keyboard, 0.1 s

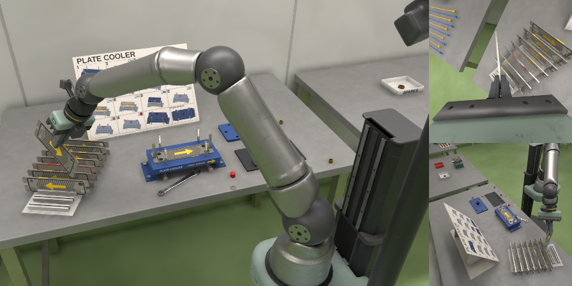R -423 660 939, -57 81 11, 59 32 74, 2. Camera 856, 1 57 82, 100 -2 0

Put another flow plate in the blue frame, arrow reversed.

> d13 r1 w11 k2 e8 j4 x2
